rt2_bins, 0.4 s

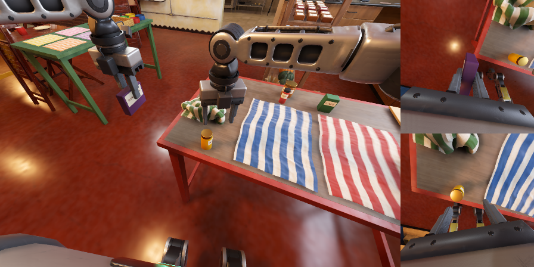R 455 7 948, 0 0 -100, 24 -97 0, 71. L 461 270 1013, 0 0 -100, -17 -99 0, 24. Base. Head 9 49. Camera 118 12 1263, 65 10 -75, 15 -99 0

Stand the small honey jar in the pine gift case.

0 131 151 100 127 127 129 92 128 128 128 128 128 128 204 128 128 128 128 128
